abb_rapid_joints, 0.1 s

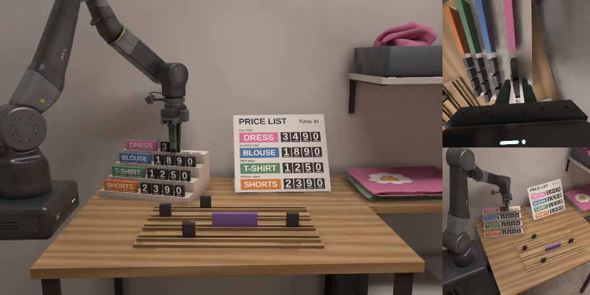R joints -39 35 93 0 52 -122, 456 241 943, 0 0 -100, 31 95 0, 24. Torso joints 465. Base. Camera 572 -1167 1225, 2 98 -20, 100 -3 -1
MoveAbsJ [-39.3,34.7,93.0,0.1,52.4,-122.4], vmax, fine, tool0;
g_MoveTo 23.7;
Set_torso [464.8];
Set_base [0.0,0.0,0.0];

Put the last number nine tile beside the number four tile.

MoveAbsJ [-38.8,31.8,92.4,-0.4,55.5,-121.2], vmax, fine, tool0;
Set_base [-0.1,0.1,0.0];
